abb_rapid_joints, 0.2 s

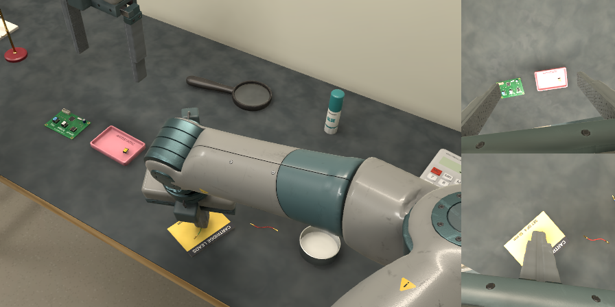R joints 98 21 -107 115 -107 67 -107, 574 -6 20, 28 13 -95, 42 -91 0, 0. L joints 100 39 -89 86 97 -98 47, 673 264 167, 0 0 -100, 0 -100 0, 128. Torso joints 649. Camera 188 -332 734, 55 38 -74, 57 -82 0
T_ROB_R: MoveAbsJ [98.1,21.2,-107.5,114.8,-107.2,67.4,-106.6], vmax, fine, tool0;
T_ROB_R: g_MoveTo 0.0;
T_ROB_L: MoveAbsJ [100.5,39.1,-89.3,85.6,97.4,-97.8,47.0], vmax, fine, tool0;
T_ROB_L: g_MoveTo 128.0;
Set_torso [648.6];

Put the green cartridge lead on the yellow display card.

T_ROB_R: MoveAbsJ [98.1,21.1,-107.4,114.7,-107.1,67.5,-106.7], vmax, fine, tool0;
